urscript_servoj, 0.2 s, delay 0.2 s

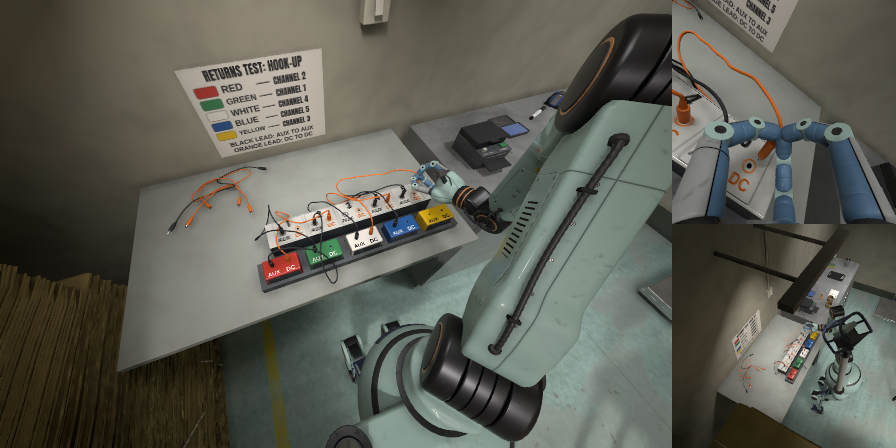R joints 48 31 132 114 73 -79, 443 -214 990, 93 23 -29, 26 -96 5, 0, tips 0 -12 133, 5 2 134, -5 3 133. Torso joints 268. Base. Camera 39 189 1503, 51 -17 -85, -31 -95 0
servoj([0.8446, 0.5349, 2.2981, 1.9937, 1.2786, -1.3767])
rq_move(255)
set_thumb([0.000, -0.012, 0.133])
set_index([0.005, 0.002, 0.134])
set_middle([-0.005, 0.003, 0.133])
set_torso([0.268])
set_base([0.000, 0.000, 0.0000])

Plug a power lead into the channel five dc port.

servoj([0.8467, 0.5748, 2.3134, 2.0056, 1.3018, -1.4278])
rq_move(254)
set_thumb([0.000, -0.001, 0.125])
set_index([-0.011, -0.007, 0.120])
set_middle([0.010, -0.006, 0.120])
